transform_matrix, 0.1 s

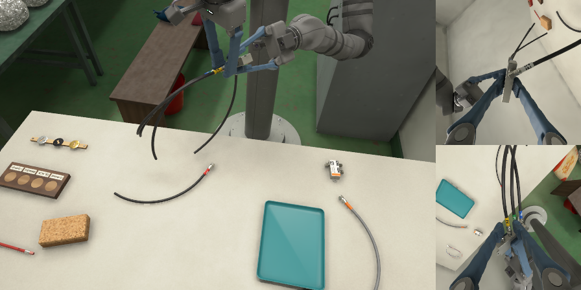R 667 -78 316, -4 2 -100, -66 -75 1, 21. L 634 -54 304, 75 -65 12, 48 42 -77, 16. Camera 1228 13 753, -61 -13 -78, -16 99 -4
right matrix: 0.753 -0.657 -0.043 0.667 -0.657 -0.754 0.025 -0.078 -0.049 0.010 -0.999 0.316; gripper: 0.021
left matrix: -0.451 0.481 0.752 0.634 -0.638 0.415 -0.648 -0.054 -0.624 -0.772 0.120 0.304; gripper: 0.016

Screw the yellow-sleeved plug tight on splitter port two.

right matrix: 0.754 -0.656 -0.043 0.667 -0.655 -0.755 0.027 -0.078 -0.050 0.008 -0.999 0.315
left matrix: -0.448 0.488 0.749 0.633 -0.641 0.408 -0.650 -0.054 -0.623 -0.772 0.130 0.305; gripper: 0.000
